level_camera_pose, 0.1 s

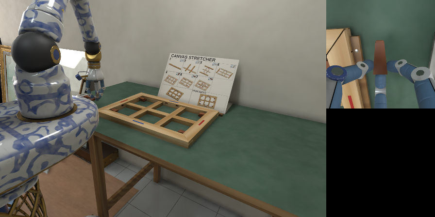R -333 337 951, -1 100 -3, -41 2 91, 17, tips 0 -20 147, 15 10 148, -10 6 147. Base. Camera 404, 1 38 92, 100 -3 0
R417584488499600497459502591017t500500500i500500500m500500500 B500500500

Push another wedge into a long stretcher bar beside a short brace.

R430584488499600497500503600002t500502499i497498499m502499499
